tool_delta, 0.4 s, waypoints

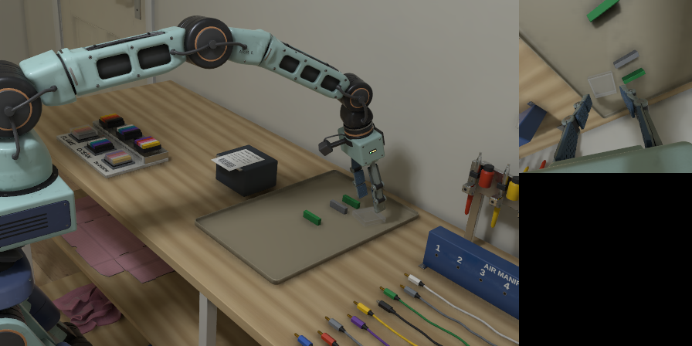R 300 708 1309, 28 95 12, -41 0 91, 64. Base. Camera 1533, 3 45 89, 100 -6 0

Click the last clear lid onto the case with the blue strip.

R511498532500499499500
